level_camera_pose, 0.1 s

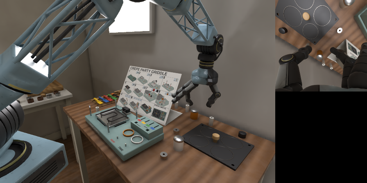R 295 327 717, -3 100 6, -98 -4 20, 60, tips 0 -43 176, 30 124 157, 0 41 178, -30 125 157. Base. Camera 484, -1 34 94, 100 3 0
R574582429497600506402496520060t500500500i500500500m500500500r500500500 B500500500

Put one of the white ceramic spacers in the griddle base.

R587586435498600506401497513060
